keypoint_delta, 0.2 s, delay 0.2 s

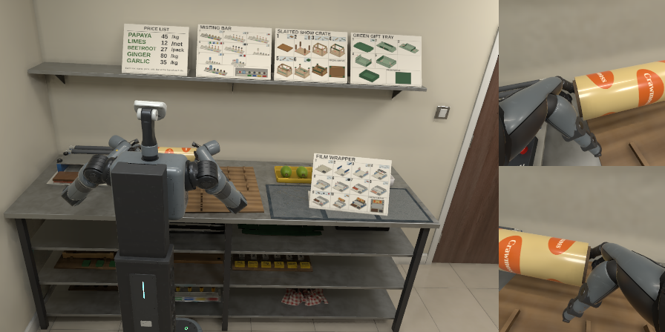R -252 967 2045, -51 85 16, 9 -13 99, 67, tips 17 -13 122, 28 97 125, 6 44 75, -13 40 67. L -538 968 2033, 50 85 15, 14 10 -99, 72, tips 17 13 122, 29 -107 123, 6 -44 75, -13 -40 67. Base. Camera 1131, 2 43 90, 100 -6 0

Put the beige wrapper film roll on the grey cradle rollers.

R482496442501502498504500507t500501500i500501500m500500500r500500500 L487497452498501491503500501t500500500i501494497m500500500r500500500 B500500500
